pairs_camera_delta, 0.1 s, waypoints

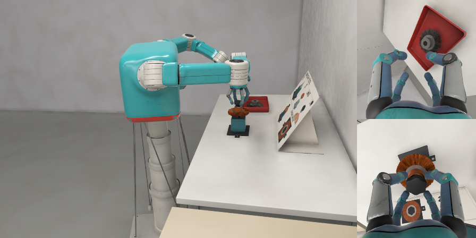R 303 -89 1570, 7 92 39, 97 -15 18, 50, tips 0 -32 123, 32 0 123, 0 31 123, -32 0 123. L 394 -222 1867, 71 59 39, -25 73 -63, 54, tips 0 34 123, 33 0 123, 0 -34 123, -34 0 123. Base. Camera 709, -8 -92 -38

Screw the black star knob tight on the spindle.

R: position x=+0 y=+1 z=+0 rotation rx=-1.6 ry=-24.2 rz=-10.2 grip=-1 thumb thumb_x=+0 thumb_y=+2 thumb_z=+0 index index_x=-3 index_y=+0 index_z=+0 middle middle_x=+0 middle_y=-2 middle_z=+0 ring ring_x=+3 ring_y=+0 ring_z=+0 | L: position x=+0 y=+0 z=-1 rotation rx=+0.1 ry=-0.1 rz=+0.3 grip=-1 thumb thumb_x=+0 thumb_y=+0 thumb_z=+0 index index_x=+0 index_y=+0 index_z=+0 middle middle_x=+0 middle_y=+0 middle_z=+0 ring ring_x=+0 ring_y=+0 ring_z=+0 | base forward=+1 left=+0 turn_left=+0.0
